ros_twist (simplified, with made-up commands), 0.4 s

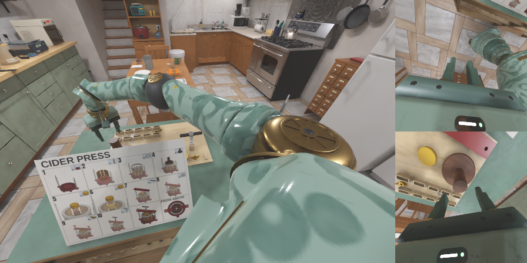R 667 -248 159, 17 0 -98, 10 99 2, 64. L 376 263 350, -1 0 -100, -66 -75 0, 26. Base. Head -58 42. Camera 92 -70 589, 40 -63 -67, -84 -54 0

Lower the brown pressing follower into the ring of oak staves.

right_twist: {linear: {x: 0.012, y: -0.010, z: -0.094}, angular: {x: -0.03, y: -0.37, z: 0.00}}
right_gripper: {position: 0.064}
left_twist: {linear: {x: 0.000, y: 0.000, z: 0.000}, angular: {x: 0.00, y: 0.00, z: 0.00}}
left_gripper: {position: 0.026}
cmd_vel: {linear: {x: 0.000, y: 0.000}, angular: {z: 0.000}}
head: {pan: 0.00, tilt: 0.00}
